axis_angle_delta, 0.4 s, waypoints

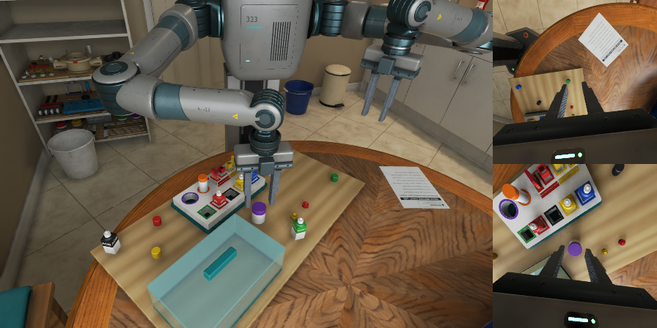R 605 -111 845, 0 0 -100, 1 100 0, 52. L 481 225 1010, 0 0 -100, 77 64 0, 36. Camera 1129 -252 1382, -78 15 -61, 17 99 3

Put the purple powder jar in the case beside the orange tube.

right position: 0.0 0.0 -3.1
left position: 0.0 0.0 0.0; rotation: 0.99 -0.03 -0.10 0.1
